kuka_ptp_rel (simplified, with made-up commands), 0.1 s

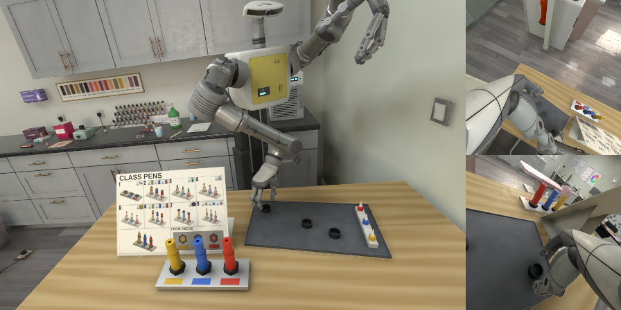R joints 72 51 -105 107 -121 90 -17, 469 -298 48, 0 0 -100, 13 -99 0, 55, tips 13 15 134, 25 86 135, 7 87 136, -11 44 71. L joints 111 2 -31 32 71 -101 81, 693 -204 586, -42 -54 -73, -79 -17 59, 104, tips 9 10 133, 25 -112 135, 6 -113 135, -11 -113 131. Torso joints 895. Base. Camera 1109 -708 593, -83 38 -40, 46 88 -12

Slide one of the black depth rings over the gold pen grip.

R: PTP_REL {A1 -0.50, A2 -0.35, A3 -0.13, A4 -0.66, A5 -0.40, A6 -0.37, A7 -0.02}
R: GRIP(44.2)
R: SET_thumb({thumb_x 0.0, thumb_y 1.0, thumb_z 0.0})
R: SET_index({index_x 0.0, index_y -1.2, index_z 0.0})
R: SET_middle({middle_x 0.0, middle_y -1.0, middle_z 0.0})
L: PTP_REL {A1 -0.06, A2 0.03, A3 0.01, A4 0.13, A5 -0.01, A6 -0.03, A7 0.07}
